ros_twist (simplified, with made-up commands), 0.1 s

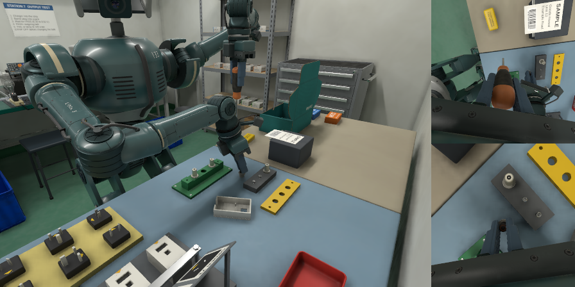R 432 111 35, 16 29 -94, 87 -49 0, 12. L 326 219 266, 0 -1 -100, 94 -34 0, 29. Base. Camera 775 -405 413, -59 68 -43, 76 65 -1

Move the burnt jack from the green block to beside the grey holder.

right_twist: {linear: {x: 0.000, y: -0.001, z: -0.007}, angular: {x: 0.00, y: 0.00, z: 0.00}}
right_gripper: {position: 0.000}
left_twist: {linear: {x: 0.000, y: 0.000, z: 0.000}, angular: {x: 0.00, y: 0.00, z: 0.00}}
left_gripper: {position: 0.000}
cmd_vel: {linear: {x: 0.000, y: 0.000}, angular: {z: 0.00}}
